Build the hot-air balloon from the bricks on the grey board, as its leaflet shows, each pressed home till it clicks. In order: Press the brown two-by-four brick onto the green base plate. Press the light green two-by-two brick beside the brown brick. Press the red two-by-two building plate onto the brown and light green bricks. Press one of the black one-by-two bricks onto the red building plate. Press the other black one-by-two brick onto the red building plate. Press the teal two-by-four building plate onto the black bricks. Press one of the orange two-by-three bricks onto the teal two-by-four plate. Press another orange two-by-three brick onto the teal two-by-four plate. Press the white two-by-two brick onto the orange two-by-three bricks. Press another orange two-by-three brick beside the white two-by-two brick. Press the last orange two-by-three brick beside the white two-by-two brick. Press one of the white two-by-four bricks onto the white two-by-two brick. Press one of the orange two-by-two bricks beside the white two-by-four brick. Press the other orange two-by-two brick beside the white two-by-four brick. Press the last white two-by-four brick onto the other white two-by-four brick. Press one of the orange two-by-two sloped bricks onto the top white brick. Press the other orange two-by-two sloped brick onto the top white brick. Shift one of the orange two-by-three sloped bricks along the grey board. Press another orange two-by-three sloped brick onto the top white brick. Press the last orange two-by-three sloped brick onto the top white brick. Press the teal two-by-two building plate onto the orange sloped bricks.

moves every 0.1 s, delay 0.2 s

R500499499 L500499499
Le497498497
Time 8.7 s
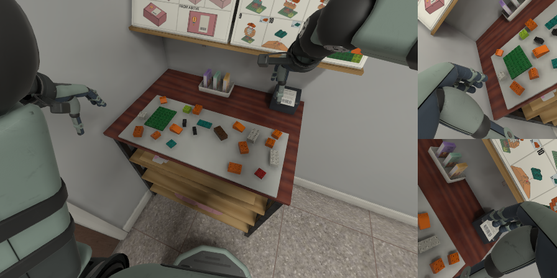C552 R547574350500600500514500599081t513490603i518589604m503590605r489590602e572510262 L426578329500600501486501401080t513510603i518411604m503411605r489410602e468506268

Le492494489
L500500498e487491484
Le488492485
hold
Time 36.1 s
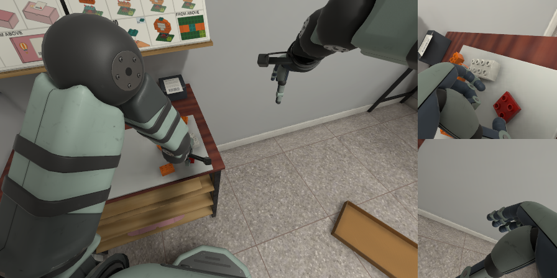C552 R547574350500600500514500599081t513490603i518589604m503590605r489590602e572510262 L483640338500600500497500400028t513489591i513432591m505464562r492466555e471526295

L500512498
L500508499
L499504499
hold
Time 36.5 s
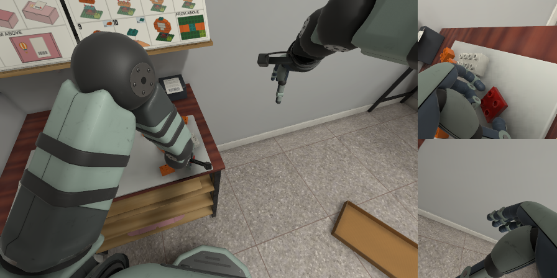C552 R547573350500600500514500599081t513490603i518589604m503590605r489590602e572510262 L483646338500600500497500400028t513489591i513432591m505464562r492466555e472531298

hold
hold
L500500499
L500501499
hold
L500501499
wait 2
Lt500496500i500503501
L500502499t501493500i501507501
Lt501490500i501510501
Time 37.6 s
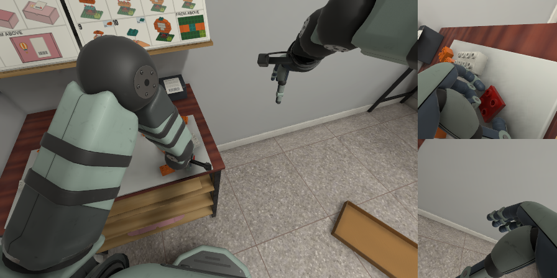C552 R547573350500600500514500599081t513490603i518589604m503590605r489590602e572510262 L483646338500600500497500400028t513489591i513433591m505464562r492466555e472531299

Lt501494500i500503500
Lt500497499i501505498m500500498r500500498
L500501497t500494498i501509497m500500497
Lt501493498i502511497r500500497
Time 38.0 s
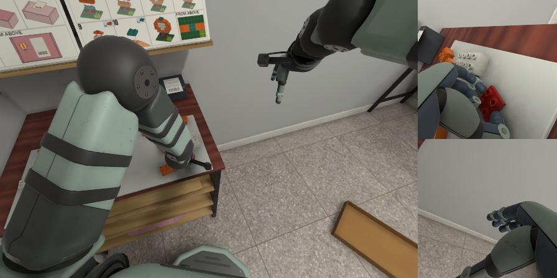C552 R547574350500600500514500599081t513490603i518589604m503590605r489590602e572510262 L483646339500600501497501400017t514481591i514437591m505464562r492466555e472531299

Lt501491497i501510497m500500497
Lt501490497m500500497r500500498
Li501510497r500500498
Lm500500497r500500498
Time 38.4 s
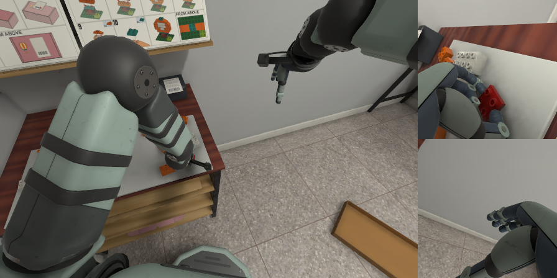C552 R547573350500600500514500599081t513490603i518589604m503590605r489590602e572510262 L483646338500600500497500400015t514480590i514440590m505464558r492466552e472531299

L500499499t501489496i502512496r500500498
L499498499t501488496i502513496m500500498r500500498
L496492498500498500500m500500498r500500498
L490481498500496500500m500499498r500499498
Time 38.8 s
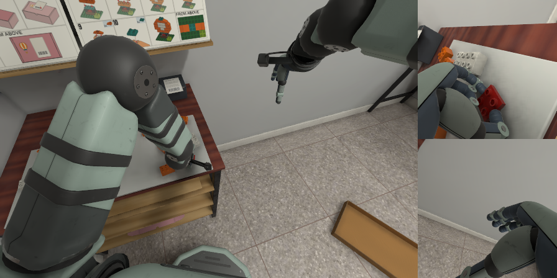C552 R547573350500600500514500599081t513490603i518589604m503590605r489590602e572510262 L483646338500600500497500400015t514480591i514440591m505464555r492466550e472531299

L478474497501490500500
L461475495501483500500
L450479493500478501500
L447482493500476500500r500499499
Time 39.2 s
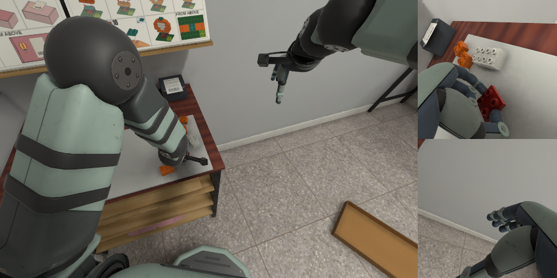C552 R547573350500600500514500599081t513490603i518589604m503590605r489590602e572510262 L474637337500600501511501401016t514480591i514440591m505463553r492465548e468523294

L446484494500476500500
L445486494500476501500
L445489493500476501500
L445492492500475500500
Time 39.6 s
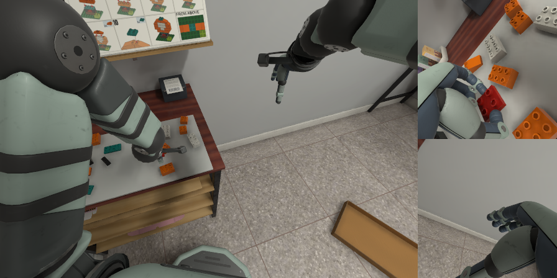C552 R547573350500600500514500599081t513490603i518589604m503590605r489590602e572510262 L451631335500600500545500411016t514480591i514440591m505463553r492464547e459517290

L445495493500475500500
L444498493500475501500
L444500493500475501500
L445502493500476501500
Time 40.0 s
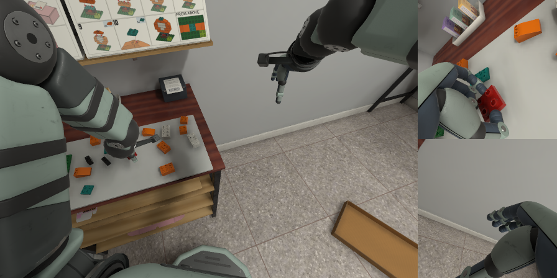C552 R547573350500600500514500599081t513490603i518589604m503590605r489590602e572510262 L427629332500600500574500433016t514480591i514440591m505463553r492464547e449516290

L445502493501476501500
L445502493501475501500
L445502493500475500500
L445502493500475500500
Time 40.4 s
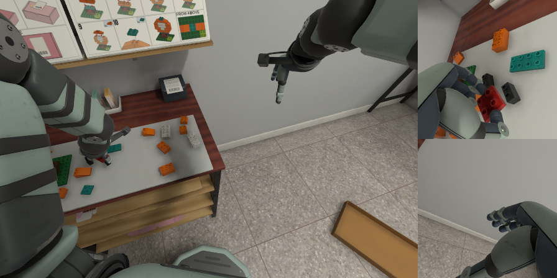C552 R547573350500600500514500599081t513490603i518589604m503590605r489590602e572510262 L404630329500600500593500464016t514480591i514440591m505463553r492464547e439519293

L445502493500475501500
L445502492500475501500t502487495
L445502493500476500500
L445502493501476500500
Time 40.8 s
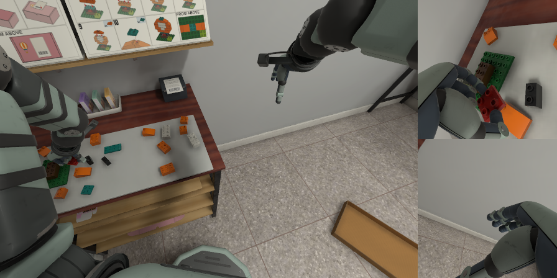C552 R547573350500600500514500599081t513490603i518589604m503590605r489590602e572510262 L380631326500600500600500500016t514480591i514440591m505463553r492464547e428525295

L454505493501479501500
L470512495500486501500
L485512497500493501500
hold
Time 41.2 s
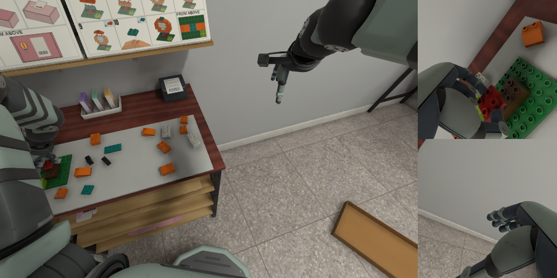C552 R547573350501600500514500599081t513490603i518589604m503590605r489590602e573510262 L361634324500600500596500529016t515480591i514440591m505463553r492464547e418534298

hold
hold
L501499499
hold
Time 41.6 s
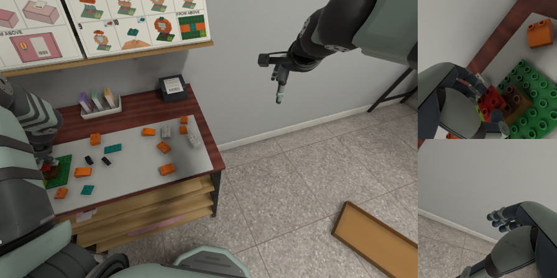C552 R547573350500600500514500599081t513490603i518589604m503590605r489590602e572510262 L359636324500600500595500531016t515480591i514440591m505463553r492464547e417536298

hold
hold
hold
hold
hold
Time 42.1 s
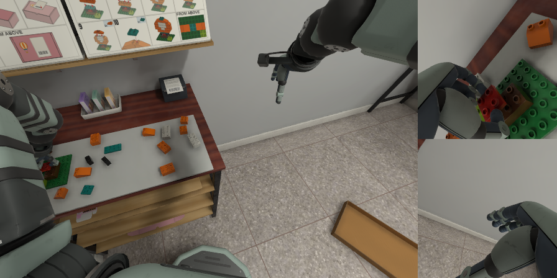C552 R547573350500600500514500599081t513490603i518589604m503590605r489590602e572510262 L359636324500600500595500531016t515480591i514440591m505463553r492464547e417536298

L502498499
L503498499
hold
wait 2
L500501500501501499500
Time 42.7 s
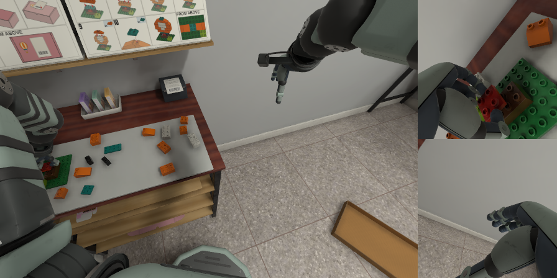C552 R547573350500600500514500599081t513490603i518589604m503590605r489590602e572510262 L360636324500600500595500531016t515480591i514440591m505463553r492464547e417536298

L501504500502501498500
L501505500502502498500
L501505500501502498500
L500504499501502499500
L501502499
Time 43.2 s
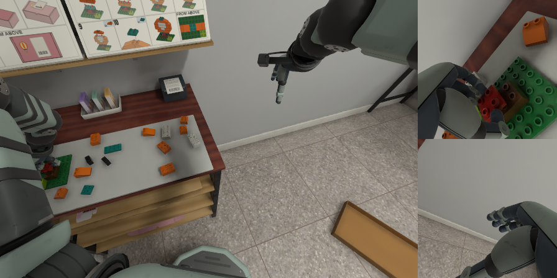C552 R547573350500600500514500599081t513490603i518589604m503590605r489590602e572510262 L360638324502600502596497529016t515480591i514440591m505463553r492464547e416536298

L501502499
L501502499
L501503499
L501504499
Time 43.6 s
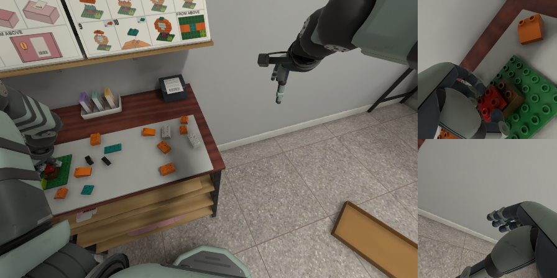C552 R547573350500600500514500599081t513490603i518589604m503590605r489590602e572510262 L360639324503600503596497528016t515480591i514440591m505463553r492464547e415537298

hold
hold
L501501499t500490497i502510497
L501499500t500497499i501504499
L501498500t500501500i500499500
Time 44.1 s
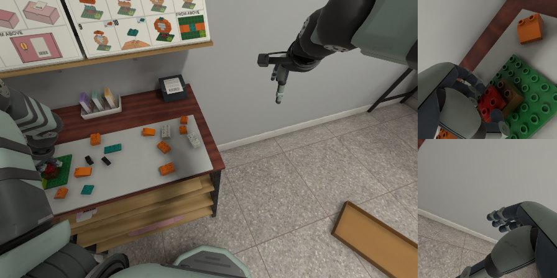C552 R547573350500600500514500599081t513490603i518589604m503590605r489590602e572510263 L360639325502600503596497528016t515480591i514440591m505463553r492464547e415537298

hold
L501497499t500501500
Lt500501500i500499500
L500497499t500504500i500497500
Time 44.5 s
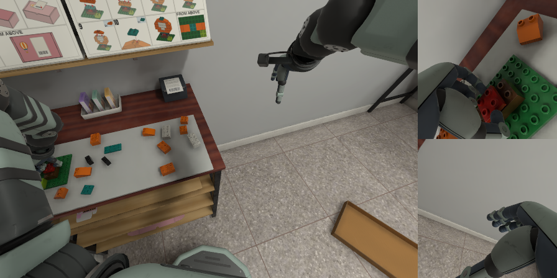C552 R547573350500600500514500599081t513490603i518589604m503590605r489590602e572510262 L360639325503600503596497528018t515481591i514439592m505463553r492464547e415537298

L501496499t500498500i499500500m500501509r500502509
L501493499t500495500
L501490498500499500500t500495500i500501500r500501507
L500492498498498501500t500496500
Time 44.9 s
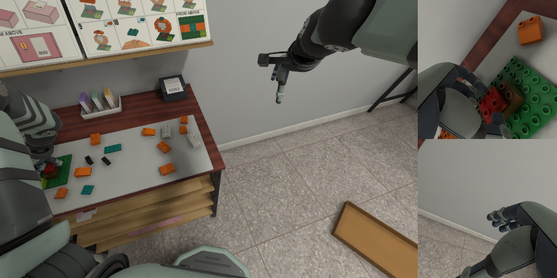C552 R547573350500600500514500599081t513490603i518589604m503590605r489590602e572510262 L360638325503600503596496528019t514482591i514438592m505464557r492466551e416536297

L501495498497497502500i500499500
L501498499498497502500t500499500
Lt500499500
Lt500499500
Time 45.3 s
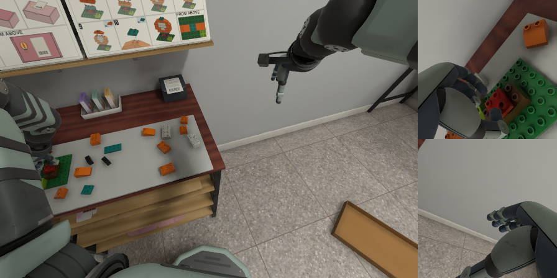C552 R547573350500600500514500599081t513490603i518589604m503590605r489590602e572510262 L360636324501600500595499531014t515477591i514438592m505464562r492466555e417536298

L501499498t500498500
L501500498
L501501499
L501503499
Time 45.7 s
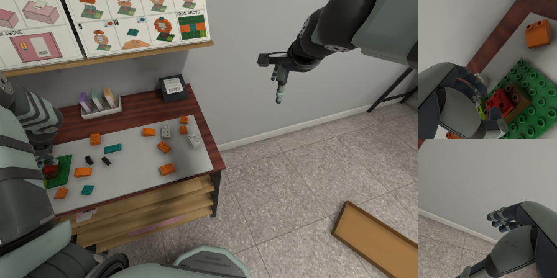C552 R547573350500600500514500599081t513490603i518589604m503590605r489590602e572510262 L360636324501600500595499531013t515476591i514437592m505464562r492466555e417536298

L500504499
L500505499
L501506498t500502500
L501507498t500503500i500502499m500500499r500500499
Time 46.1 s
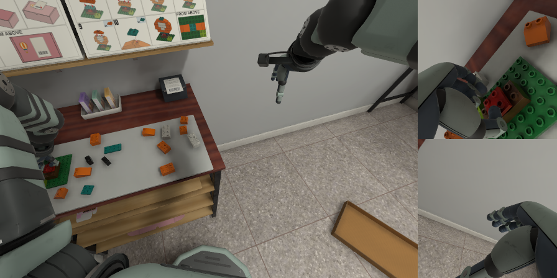C552 R547573350500600500514500599081t513490603i518589604m503590605r489590602e572510262 L360637324501600500595499531012t514475590i514437592m505464562r492466555e417537299

L500508498m500500498r500500498
L500509498
L500510497i500501500m500500498r500500498
hold
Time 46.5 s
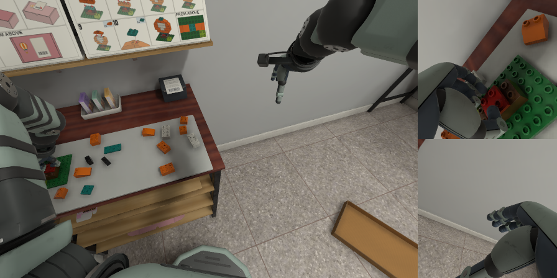C552 R547573350500600500514500599081t513490603i518589604m503590605r489590602e572510263 L359639325500600501595500531011t514475587i514439591m505463561r492466554e416538300

L499507498
L499500498
L499494498
L499491499
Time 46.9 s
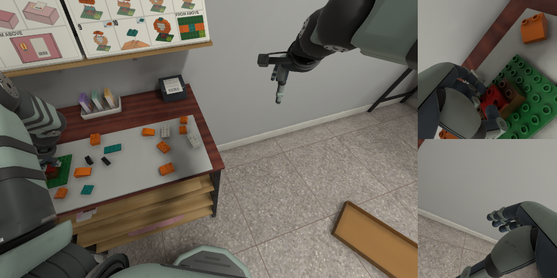C552 R547574350500600500514500599081t513490603i518589604m503590605r489590602e572510263 L359639325500600501595499531011t515475586i514439591m505463559r492466553e416538300

L501490499t500501501
L502491498i500501500
L502493498t500500501i500501501m500500503r500500503
Lt500498501i500504501
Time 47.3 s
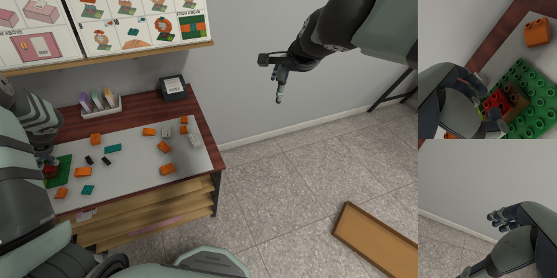C552 R547573350501600500514500599081t513490603i518589604m503590605r489590602e573510262 L360636324501600500595499531013t515477590i514440591m505463559r492466553e417536298

Li501504501
Lt500499500
L500499499i500501499m500500499r500500499
Lt500502500i500502500m500500501r499500500
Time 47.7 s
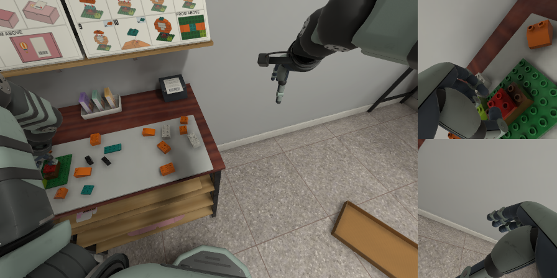C552 R547573350500600500514500599081t513490603i518589604m503590605r489590602e572510262 L360635324501600500595499531010t515476591i514443592m505464562r492466556e417535298

Li500501500
L501499499t500501500i500502500m500500499r500500499
Lt500499500i500501500m500499500r501500500
Li500502499m500500499
L501501499i500501500m500500501r500500501
L502503499500501501500t500498500
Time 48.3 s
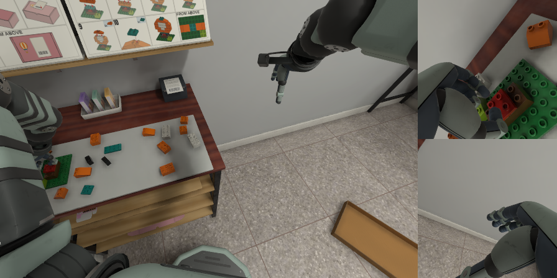C552 R547573350500600500514500599081t513490603i518589604m503590605r489590602e572510262 L360635324501600500595499531009t515477591i515446592m505463562r492466555e417535298

L502503499i500501500m500500499r500500499
L501502499t500499500m500500501r499500500
L501503499m500500501r500501500
L501505499t500499499i500502499m500500499r500500499
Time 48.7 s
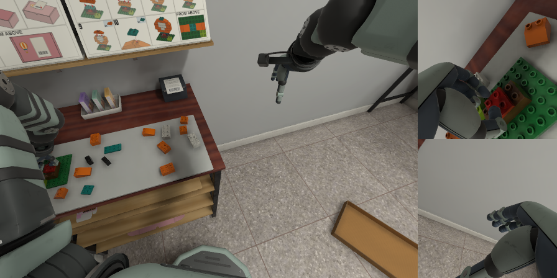C552 R547573350500600500514500599081t513490603i518589604m503590605r489590602e572510262 L360636324500600500595500531007t515475591i515447592m505464562r492466555e417536299

L501506499t500499500i500501500m500499500r501500500
L500506498i500501500m500499500
L500508498m500500499r500500499
L500511498t500500501
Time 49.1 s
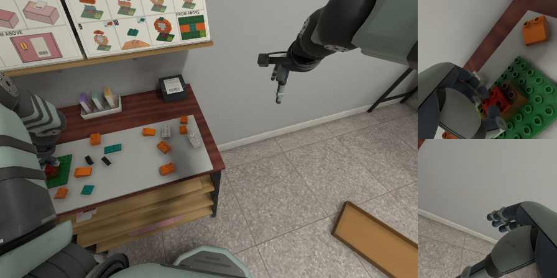C552 R547573350500600500514500599081t513490603i518589604m503590605r489590602e572510262 L359638325499600500595501531006t515474589i515447591m505463562r492466555e417538300

L500513498m500500498
L500514498m500500498r500499499
hold
L499512498t500500502r500500499
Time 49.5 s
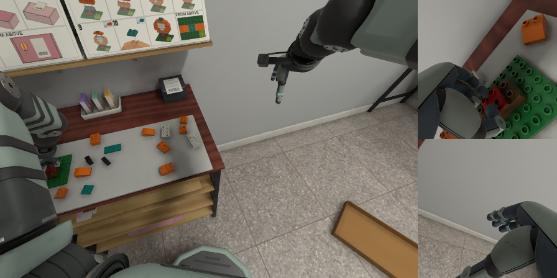C552 R547574350500600500514500599081t513490603i518589604m503590605r489590602e571510263 L359639325499600501595501531006t515473587i515446591m505463560r492466554e416539301

L499504498m500500501
L499496499t500501502i500501501m500500502r500501501
L500491499i500500501m500500503r500500503
L501489499t500502503i500499500
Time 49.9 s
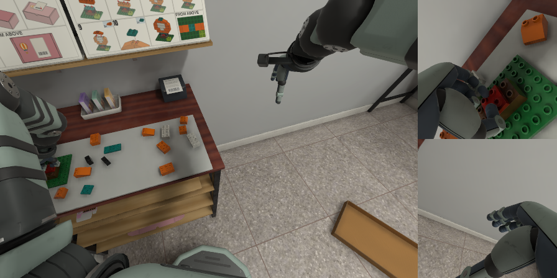C552 R547574350500600500514500599081t513490603i518589604m503590605r489590602e572510263 L360638324500600500595500531005t515473588i515447592m505463560r492466553e417538299

L502490498t500502502
L502493498
hold
hold
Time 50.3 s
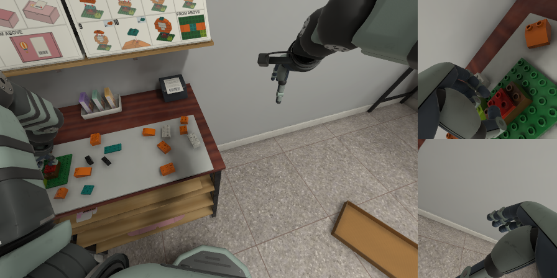C552 R547573350500600500514500599081t513490603i518589604m503590605r489590602e572510262 L360635324500600500595500531008t515475590i515446592m505463562r492466556e418535298

hold
L500499499
hold
hold
hold
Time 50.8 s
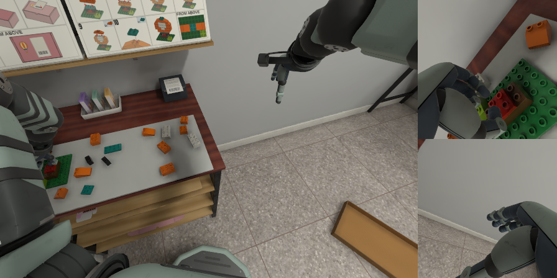C552 R547573350500600500514500599081t513490603i518589604m503590605r489590602e572510262 L360635324500600500595500531008t515475590i515446592m505463562r492466556e418535298

L511495501500506500500t500502500i500498500
L522492504500513500500t499506501i499495500
L533489507500520500500t499509501i499492500
L539489508500524500500t499510501i499490500
L541492508500526500500t498509500i499491500
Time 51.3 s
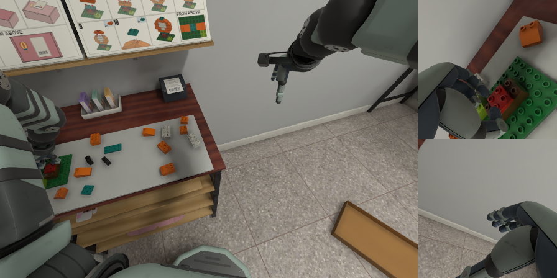C552 R547573350501600500514500599081t513490603i518589604m503590605r489590602e573510262 L366633326500600500598500519013t514479591i514442592m505463562r492466556e422530296

L541495508500527500500t498505499
L541499509500527499500t499502499
L541502509500526499500
L541505508500526499500t501500500
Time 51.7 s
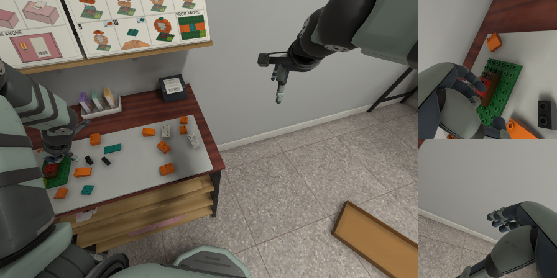C552 R547573350500600500514500599081t513490603i518589604m503590605r489590602e572510262 L383630330499600500598501480028t512489591i513433592m505463562r492466556e429523294

L540507508500525500500
L533507507500521500500
L524507505500515499500
L512504502500508499500
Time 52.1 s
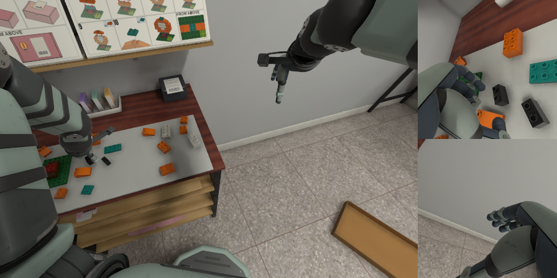C552 R547573350500600500514500599081t513490603i518589604m503590605r489590602e572510262 L400633334499600500584500446028t513489591i513432592m505463562r492466556e434522294

hold
hold
hold
L501499499
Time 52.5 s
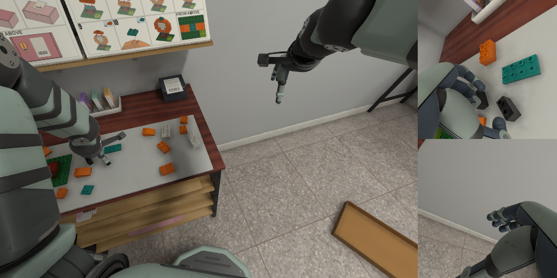C552 R547573350500600500514500599081t513490603i518589604m503590605r489590602e572510262 L404634335500600500578500437028t513489591i513432592m505463562r492466556e434522294

hold
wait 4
L499500499
hold
hold
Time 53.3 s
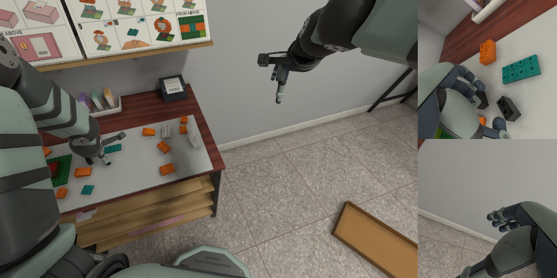C552 R547573350500600500514500599081t513490603i518589604m503590605r489590602e572510262 L404634335500600500578500437028t513489591i513432592m505463562r492466556e434522294

hold
L500505499
L500512499500501500500t500498500i500502500
L500516499
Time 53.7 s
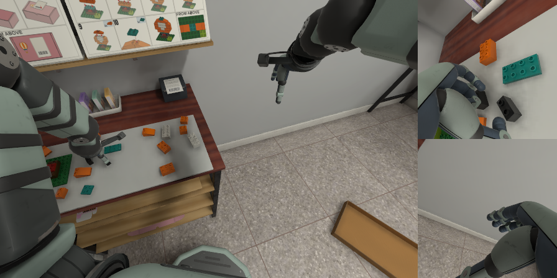C552 R547573350500600500514500599081t513490603i518589604m503590605r489590602e572510262 L404635335500600500578500437028t513489591i513432592m505463562r492466556e434523295

L500517499t500495499i500505499m500500498r500500498
L501514499t500498500i500503500m499500500r500501500
L501510499t501495500i501505500m500500501
Lt501493500i500505500m500500501r500500501
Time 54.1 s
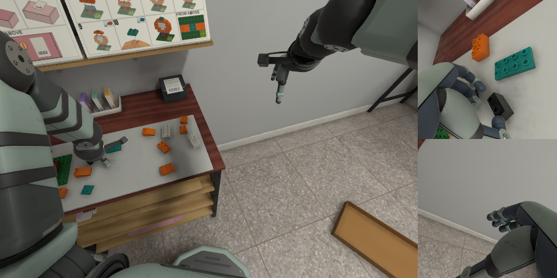C552 R547573350500600500514500599081t513490603i518589604m503590605r489590602e572510262 L404642335500600499577499437023t513485590i513436591m505463561r492466555e433529299

Lt501492500
Lt501497500i501505500
Lt500502500i501503499r500500499
Lt500499498i501507497m500500497r500500497
